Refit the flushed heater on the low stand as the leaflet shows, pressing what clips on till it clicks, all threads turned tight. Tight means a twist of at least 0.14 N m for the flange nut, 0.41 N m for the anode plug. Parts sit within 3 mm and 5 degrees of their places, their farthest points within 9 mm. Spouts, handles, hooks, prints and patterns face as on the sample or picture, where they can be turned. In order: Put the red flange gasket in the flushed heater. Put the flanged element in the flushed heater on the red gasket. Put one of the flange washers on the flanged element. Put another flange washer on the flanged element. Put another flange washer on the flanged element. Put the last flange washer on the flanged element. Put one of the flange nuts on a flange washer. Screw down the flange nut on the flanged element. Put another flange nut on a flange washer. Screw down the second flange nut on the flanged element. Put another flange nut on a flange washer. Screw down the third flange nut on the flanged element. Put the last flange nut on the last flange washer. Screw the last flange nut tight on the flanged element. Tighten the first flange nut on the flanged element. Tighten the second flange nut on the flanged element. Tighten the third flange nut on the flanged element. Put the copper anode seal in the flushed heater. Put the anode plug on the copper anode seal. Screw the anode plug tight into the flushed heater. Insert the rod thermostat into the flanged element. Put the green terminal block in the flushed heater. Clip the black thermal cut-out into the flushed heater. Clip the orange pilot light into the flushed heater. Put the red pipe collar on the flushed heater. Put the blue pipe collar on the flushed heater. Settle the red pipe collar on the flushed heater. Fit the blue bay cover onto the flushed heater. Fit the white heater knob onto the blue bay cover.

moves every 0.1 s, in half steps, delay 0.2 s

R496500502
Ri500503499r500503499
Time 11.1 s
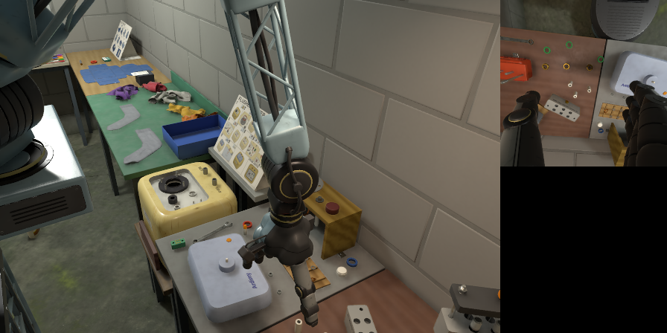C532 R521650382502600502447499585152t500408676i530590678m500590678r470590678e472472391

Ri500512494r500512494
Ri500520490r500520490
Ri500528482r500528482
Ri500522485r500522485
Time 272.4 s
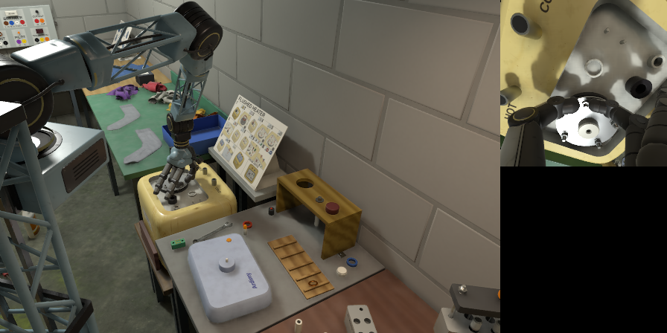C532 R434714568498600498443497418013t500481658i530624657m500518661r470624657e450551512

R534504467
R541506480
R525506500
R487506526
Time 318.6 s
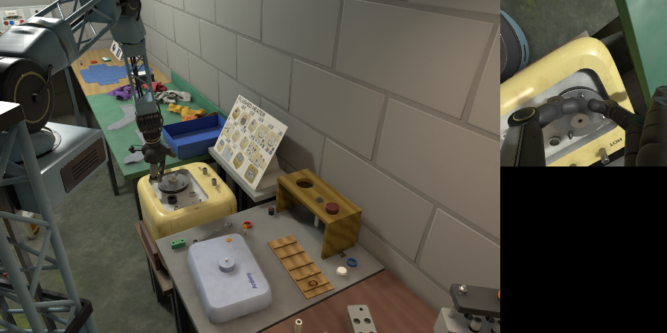C532 R410708574501599515506485599013t500481658i530623659m500517660r470624657e394532532

hold
hold
R497506499
hold
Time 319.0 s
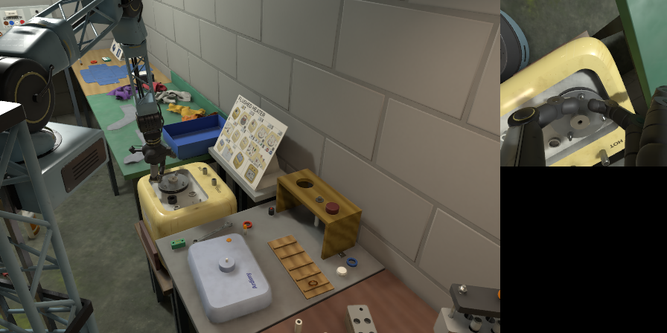C532 R410709574501599515506485599013t500481658i530623659m500517660r470624657e394532532

R497508499
R496512500497504499500
R496518500
R496522497
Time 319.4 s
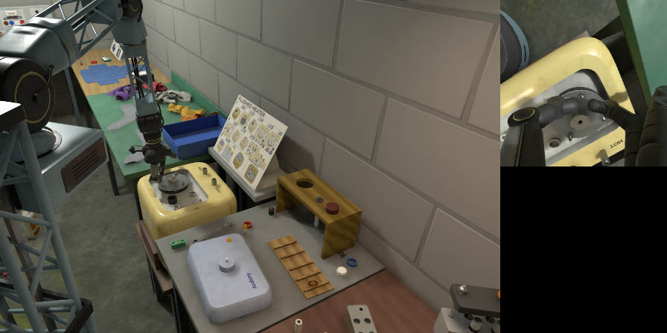C532 R410709574501599515506485599013t500481658i530623659m500517660r470624657e394532532

R498522496
R497518499
R498514501
hold
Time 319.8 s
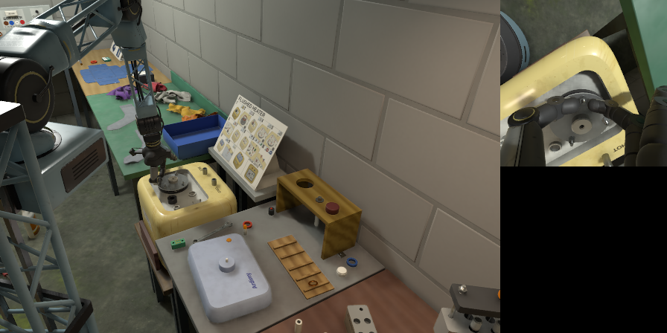C532 R409712574501599514508486599013t500481658i530623659m500517660r470624657e394535533

hold
Rt500502500i500502498m500498500
Rt500505500m500495500
Rm500495500
Rt500505500m500495500
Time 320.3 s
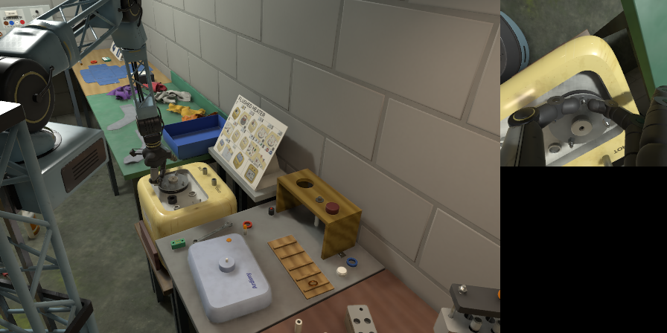C532 R410713574501599515508485599011t500482658i530622659m500516660r470624657e394536533

Rt500500499m500499499
Rt500505496i500501499m500490494r500498502
Rt500512491i500498501m500478485r500495504
Rt500520486i500495504m500468476r500493506
Rt500522484i500493505m500466472r500493506
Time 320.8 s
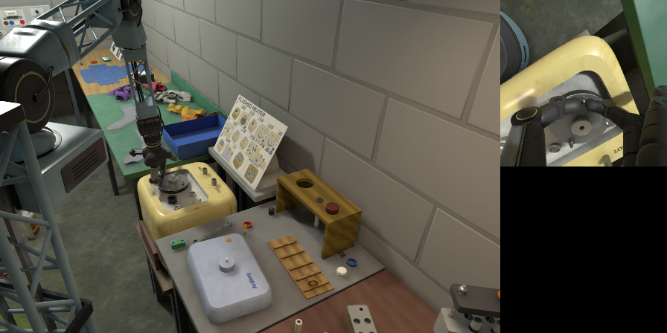C532 R410713574501599515508485599006t500484658i530622660m500513660r470624657e394536533

Rt500523484i500494504m500465472r500492506
Rt500524483i500496503m500464471r500492506
Rr500492506
Ri500502499r500492505
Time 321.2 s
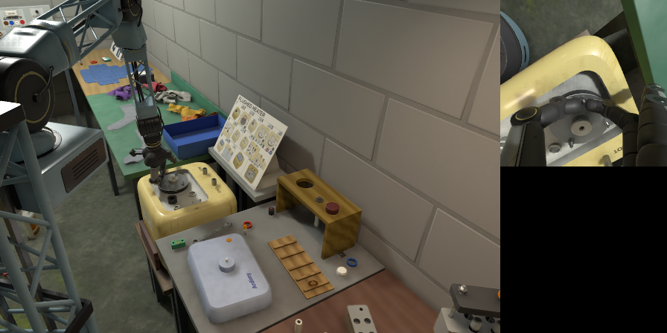C532 R410713574501599514508486599005t500485658i530609669m500513661r470616664e394536533

R496508500500504500500
R496508500500522500500i500499500r500497502
R496508500500542500500r500496502
R497508499499562498500
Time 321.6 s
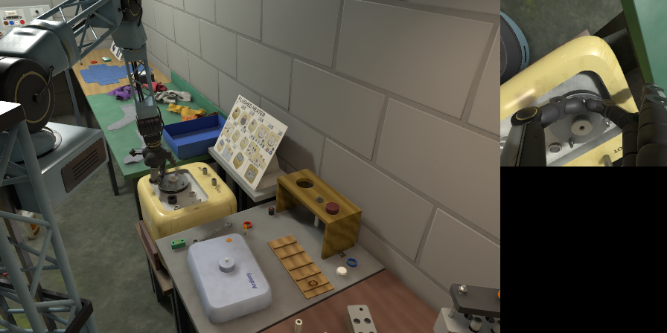C532 R410713574501599514509485599005t500485659i530609670m500513661r470606671e393536533

R497508499499576498500i500495503r500497501
R498508501500584500500i500493504m500464470r500497501
R498508501500586500500r500496502
R498508501500586500500r500495502
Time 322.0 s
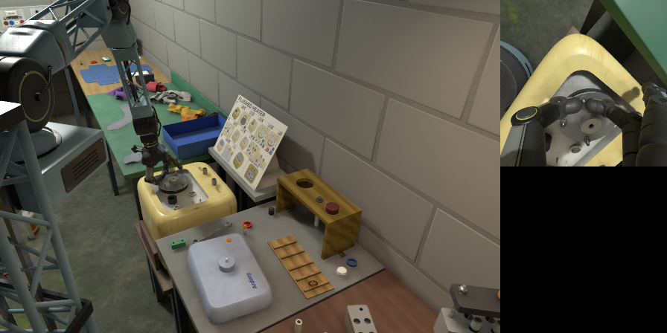C532 R409713574507599513547485587005t500485659i530607671m500513661r470602673e383536534

R498508501499580498500i500497501r500495502
R498508501499552498500
Ri500497501r500498501
R501508502498504501500i500496501
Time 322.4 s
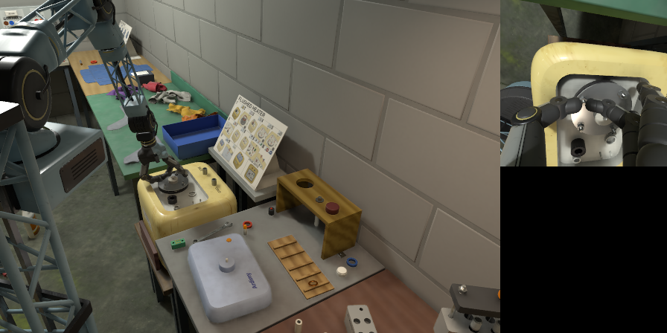C532 R409713574513599507588486545005t500485659i530600674m500513661r470597675e372539535

hold
hold
R500508500500496500500t500518488m500470479
R498508501500492500500t500506496i500501500m500489494
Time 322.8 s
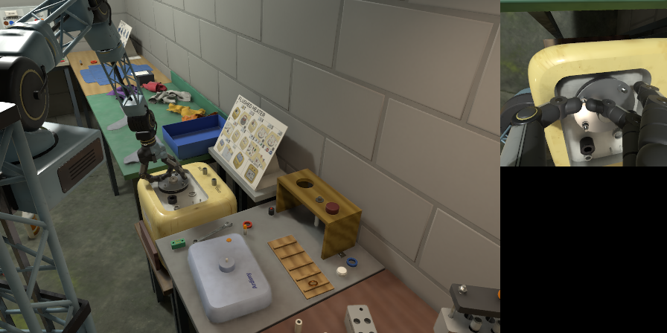C532 R409713574513599505592486537005t500485659i530595676m500513661r470595676e371539535

R498508501500474500500t500499500m500499500
R497508499500450500500m500501500
R498508501498420501500t500499500
R500508500498398501500t500498500m500501500
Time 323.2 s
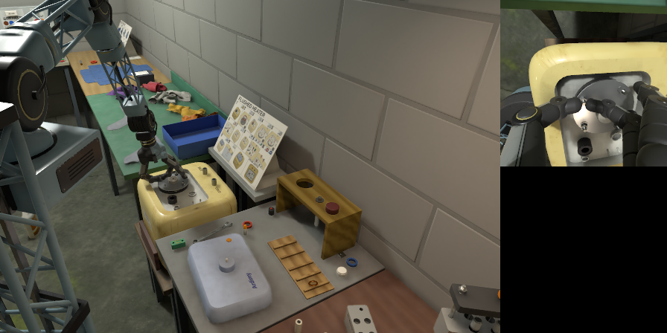C532 R409713574512599507589486544005t500485659i530596676m500513661r470595676e373539535

R501508502498388501500t500496500m500502499
R499508503499394503500t500503499i500529481m500497498r500530481
R499508503499432503500t500506499m500497498
Rt500506500m500498499
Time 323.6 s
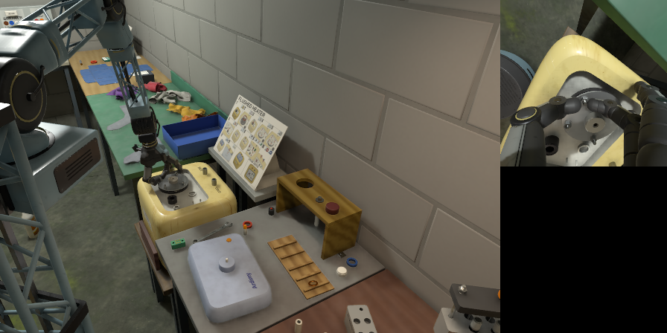C532 R409713574506599513542486590010t500483659i530596676m500516662r470595676e387537534

R498506501500496500500t500501500
Rt500504497i500500501m500490495r500499500
Rt500512491i500493506m500478486r500495504
Rt500520485m500468476r500493506
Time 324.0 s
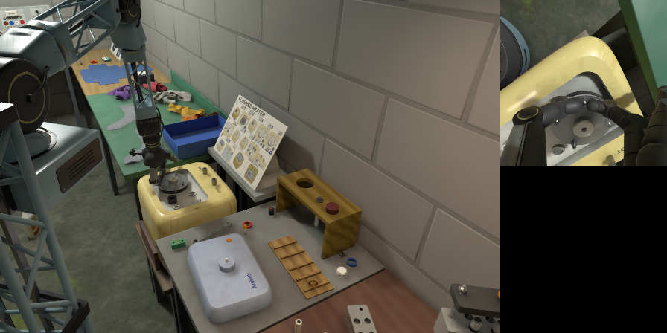C532 R409713574501599515512485598006t500486659i530624658m500515661r470624658e395536533

Rt500523483i500490508m500465473r500492506
Ri500494504m500464472r500492506
Rt500523482i500496503r500492506
R498506501i500498501r500492505
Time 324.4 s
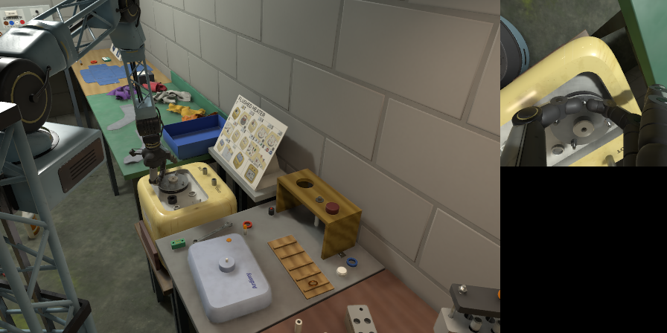C532 R409713574501599515512485598005t500486659i530614666m500514661r470617663e393536533

Rr500492505
Rr500492505
R498506501498504501500i500497502r500492505
R498506501498522501500i500494503r500492504
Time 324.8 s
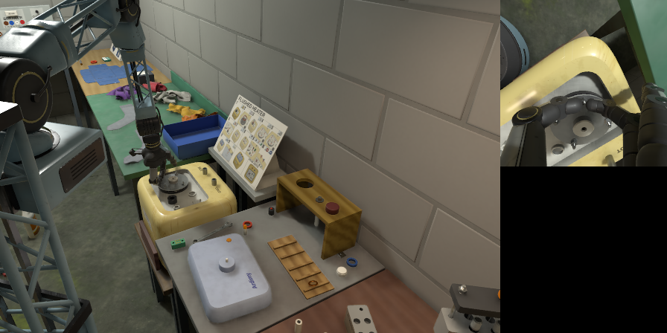C532 R409713574501599515512485598005t500486659i530608670m500514661r470607670e393536533

R498506501500542500500
R498506501499562498500
R498506501499574498500i500496502r500496501
R498506501499580498500t500524481i500495503r500497501
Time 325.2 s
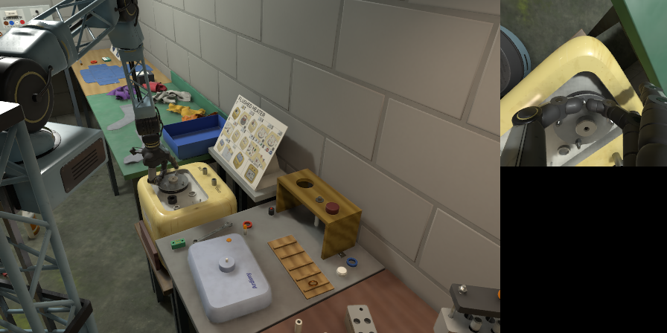C532 R409713574503599514526486595005t500486659i530603673m500514661r470598675e390536534

R500506500500576500500
R500506500500550500500
hold
hold
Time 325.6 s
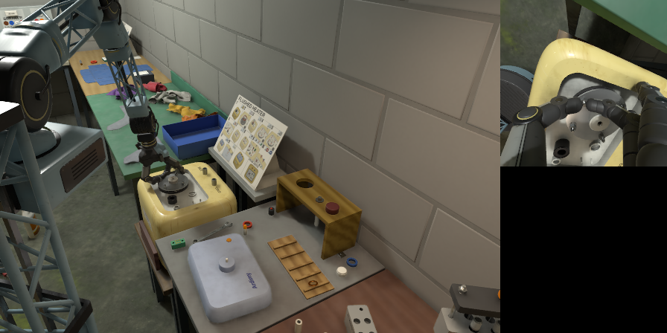C532 R409713574510599510572486568005t500486659i530598675m500514661r470595676e377537535

R502506499498500501500
hold
hold
R497502504500500500500
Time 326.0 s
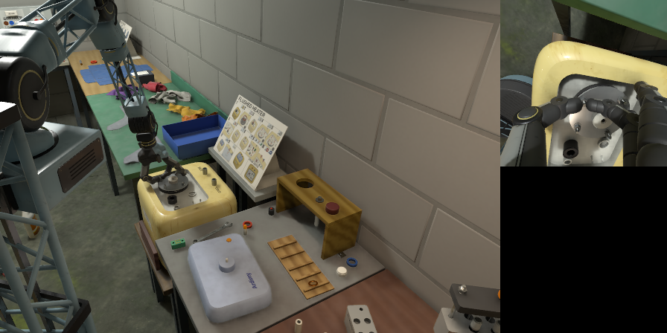C532 R409713574511599510577486562005t500486659i530597676m500514661r470595676e376538535

hold
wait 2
R496500502500500500500
hold
hold
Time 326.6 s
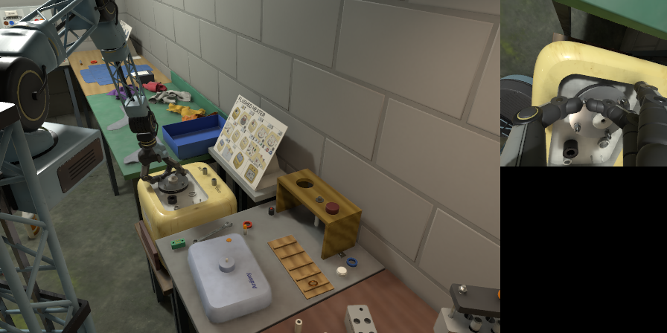C532 R409713574510599510577486562005t500486659i530597676m500514661r470595676e376538535

hold
R496502502t500523482i500501499m500466473
R498504501499498498500t500512492m500481489
R502506499499494498500t500499500i500500501m500499500
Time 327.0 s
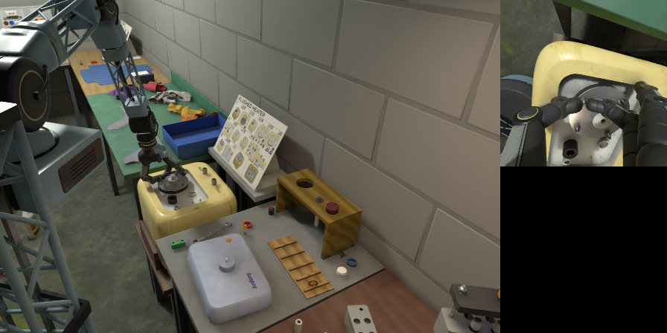C532 R409713574510599510577486562005t500486659i530597676m500514662r470595676e376538535

R502508499499476498500i500500501m500501500
R502508499498452501500t500499500i500499501
R501508497498420501500t500499500i500501499m500502500
R500508500498396501500t500498500i500501499
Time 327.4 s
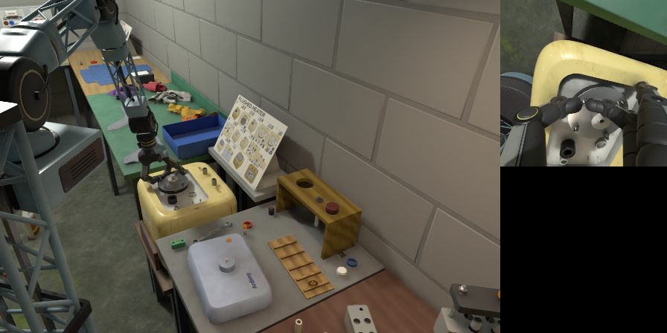C532 R409713574510599511572485568006t500485659i530599676m500514662r470595676e376537535

R501508502498386501500t500494499i500505497m500505499r500504498
R502508504499392503500t500503499i500531478m500497498r500530481
R502508504499432503500t500506499i500532478m500497498
R502506504498474501500t500506499m500498499
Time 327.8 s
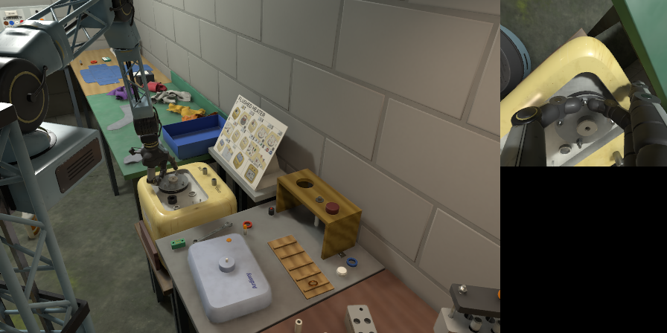C532 R409713574502599514512486598010t500483659i530593679m500517662r470595676e393536533

Rt500500499m500499499
R494506501500502500500t500505496i500505496m500491495r500499500
Rt500513491i500499501m500479487r500493505
Rt500521485i500495504m500469478r500492506
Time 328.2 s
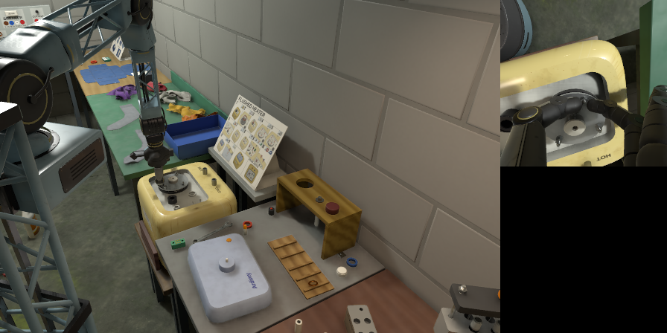C532 R410713574497599514481486597007t500485659i530621660m500515660r470624658e403536532

Rt500523483i500491507m500466474r500492506
Rt500524482i500491507m500466473r500492506
Ri500492506m500465473r500492505
Ri500492505m500465472r500492505
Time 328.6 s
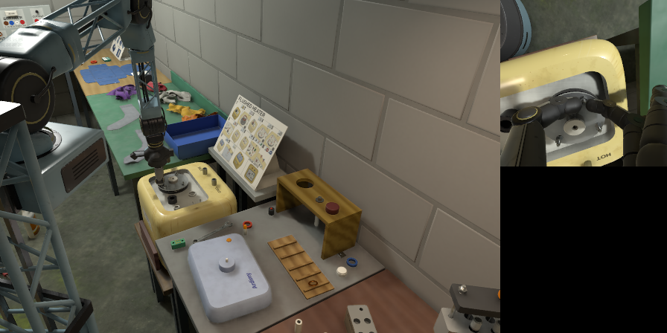C532 R410713574497599514482485597005t500485659i530618663m500513660r470616663e401536532

Ri500493505r500492505
Ri500494504r500493504
R493508499498504501500i500495503r500493504
R493508499498520501500i500499500r500493504
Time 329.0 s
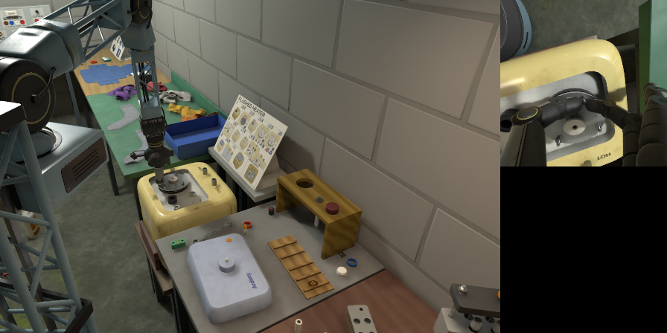C532 R410713574497599514482485597005t500485659i530608670m500513660r470607669e401536532

R493508499500542500500i500500499r500494503
R491508500500564500500i500498501r500494503
R491508500500578500500i500495503
R491508500498584501500i500494503
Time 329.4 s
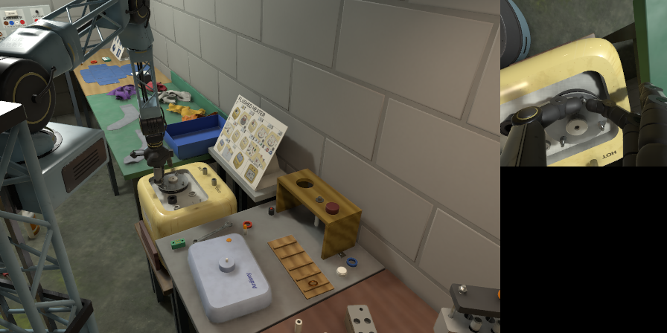C532 R410713574499599515495485599005t500485659i530604672m500513660r470599674e397536533

R494508501497580499500
R494508501499552498500
Rt500525481i500497501
R496508502500506500500
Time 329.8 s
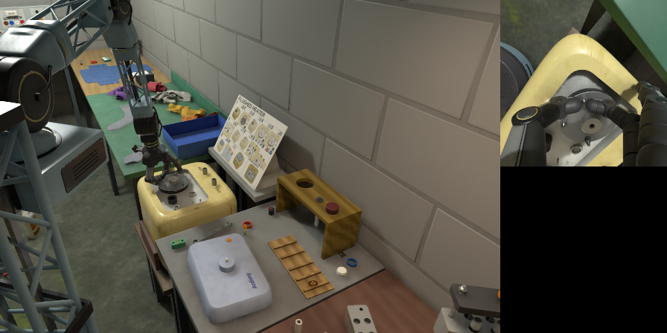C532 R409713574506599513547486587006t500485659i530598675m500514661r470595676e384536534

hold
R497500504500500500500
hold
R496502502i500499500m500464470
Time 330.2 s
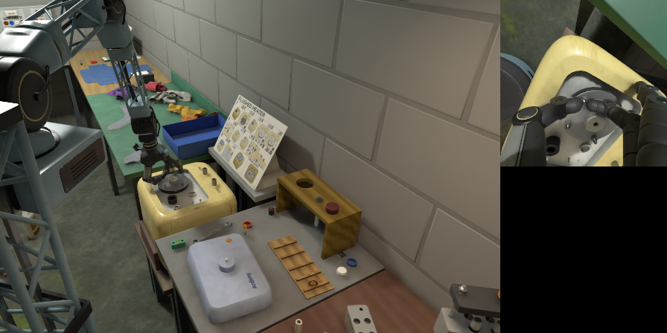C532 R409713574507599512554486583006t500485659i530596676m500514661r470595676e381536535

hold
Rt500521484m500468475
R496506502t500510494m500485491
R498508501t500499500i500501500m500499500
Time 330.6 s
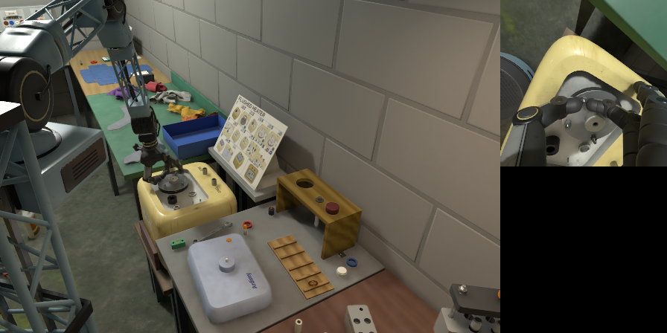C532 R409712574507599513553485584006t500485660i530595676m500514661r470595676e381536534

R498508501498504501500m500501500
R498506501t500499500
R498494501t500498500m500502500
R499480498499498498500t500497500m500503500
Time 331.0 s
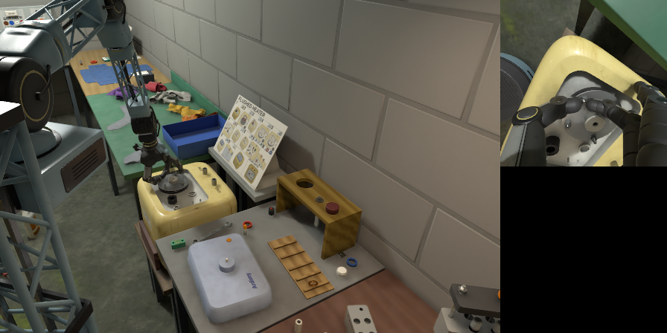C532 R409712574507599513554485583006t500484660i530596676m500514662r470595676e381536534

R502474495499476498500t500495499i500509495m500504499r500510495
R503482489498448501500t500497499i500517491m500502499r500516491
R511490483498424501500t500499499i500517490m500500499r500517490
R518496474498412501500t500500499i500516489r500516490
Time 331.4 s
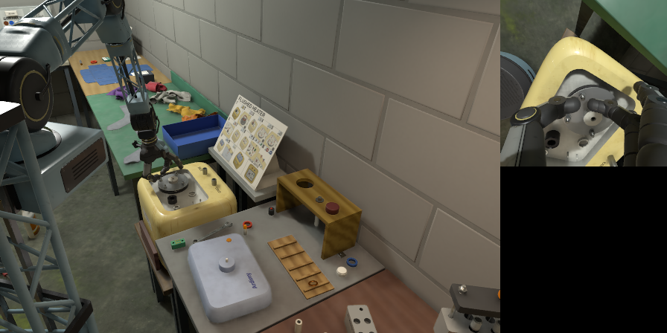C532 R409708574507599513549485586012t500482660i530597675m500517661r470597675e382532534

R519502469498406501500i500513490r500512492
R519506469498404501500t500501499i500511492r500510493
R518510470498404501500r500507494
R516514471498408501500i500503497
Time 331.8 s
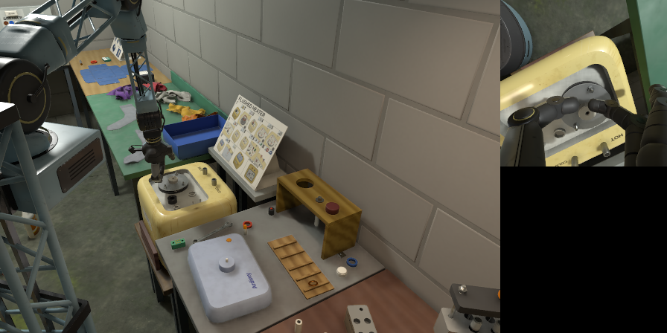C532 R412705568499599515491485598014t500481658i530617663m500517661r470617663e399527530

R512518475498420501500i500501499
R506520483498436501500i500503497r500503497
R500522488498456501500r500503497
R493522492498474501500
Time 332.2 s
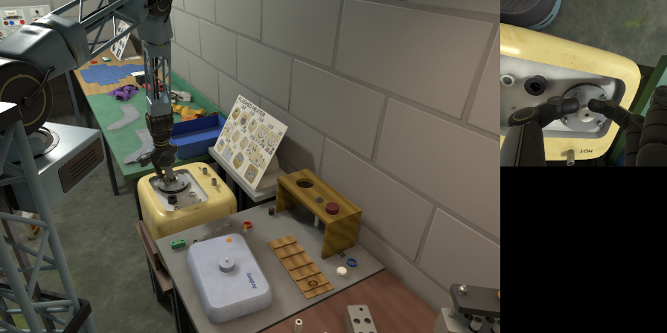C532 R416706562491599511432486572013t500481658i530622660m500517661r470620661e421529524

R491518496498488501500
Rr500503497
R496510497r500503497
Rr500503497
